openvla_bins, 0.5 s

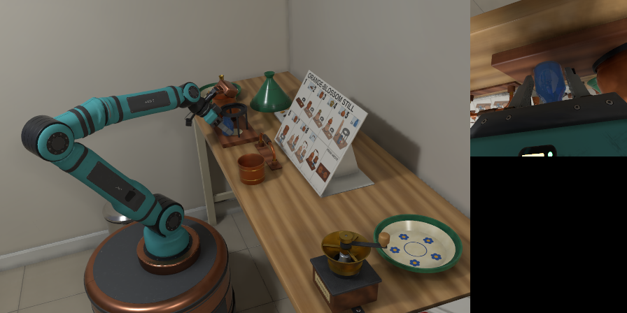R -32 -113 1841, 67 53 52, -28 -48 83, 58. Camera 872, -9 -86 -50

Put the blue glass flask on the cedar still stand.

103 135 122 129 134 118 135
